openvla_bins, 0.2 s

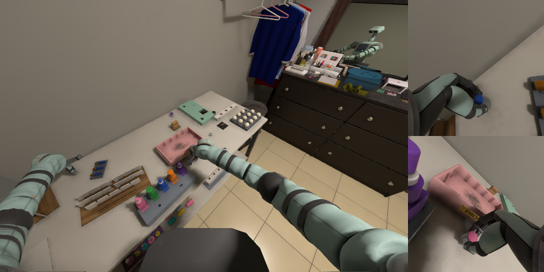R -52 117 768, 0 67 74, -46 -66 60, 19, tips 13 21 105, 20 53 105, 5 53 105. L -685 181 708, -1 68 74, 84 40 -36, 19, tips 13 -24 105, 20 -55 106, 5 -55 106. Base. Head 0 45. Camera 672, 0 -68 -74

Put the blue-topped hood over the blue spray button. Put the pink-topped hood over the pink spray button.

128 128 128 128 128 128 13 128 129 127 128 128 128 128 128 128 128 128 128 128 128 128 12 128 127 128 128 128 128 128 128 128 128 128 128 128 128
